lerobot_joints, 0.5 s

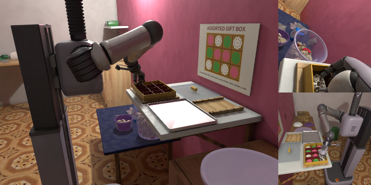R joints 112 -10 67 105 63 48 -96, 338 251 30, 0 0 -100, 67 74 0, 14, tips 13 21 105, 13 58 105, 6 36 62, -8 34 56. Torso joints 700. Base. Camera 102 -879 382, 20 93 -32, 97 -22 -4
{"j1.pos": 111.8, "j2.pos": -9.6, "j3.pos": 67.4, "j4.pos": 104.9, "j5.pos": 62.8, "j6.pos": 47.5, "j7.pos": -95.6, "grip.pos": 17, "thumb_x.pos": 12.9, "thumb_y.pos": 20.8, "thumb_z.pos": 104.6, "index_x.pos": 13.2, "index_y.pos": 57.7, "index_z.pos": 105.1, "middle_x.pos": 5.5, "middle_y.pos": 36.4, "middle_z.pos": 62.4, "ring_x.pos": -8.4, "ring_y.pos": 33.8, "ring_z.pos": 55.7, "t1.pos": 699.9, "forward.pos": 0.0, "left.pos": 0.0, "turn_left.pos": 0.0}

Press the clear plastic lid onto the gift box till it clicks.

{"j1.pos": 111.6, "j2.pos": -10.8, "j3.pos": 67.7, "j4.pos": 104.0, "j5.pos": 63.1, "j6.pos": 47.8, "j7.pos": -95.4, "grip.pos": 17, "thumb_x.pos": 12.7, "thumb_y.pos": 20.9, "thumb_z.pos": 104.7, "index_x.pos": 12.8, "index_y.pos": 57.8, "index_z.pos": 105.4, "middle_x.pos": 5.5, "middle_y.pos": 37.2, "middle_z.pos": 62.6, "ring_x.pos": -8.3, "ring_y.pos": 34.0, "ring_z.pos": 56.1, "t1.pos": 699.8, "forward.pos": 0.0, "left.pos": 0.0, "turn_left.pos": 0.0}
